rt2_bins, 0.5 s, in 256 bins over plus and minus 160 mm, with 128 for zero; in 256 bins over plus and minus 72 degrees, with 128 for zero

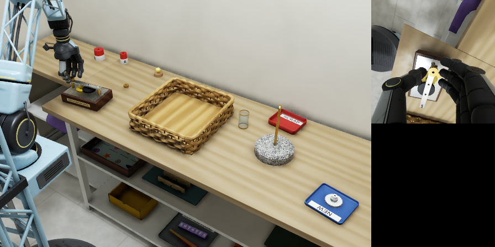R 637 305 917, 0 0 -100, 96 27 0, 30, tips 0 -28 176, 30 25 178, 0 25 178, -30 25 178. Base. Camera -546 -991 1887, 69 40 -60, 49 -87 -2

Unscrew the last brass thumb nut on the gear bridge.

0 128 128 128 128 128 36 205 128 128 128 128 128 128 128 128 128 128 128 128 128 128 128
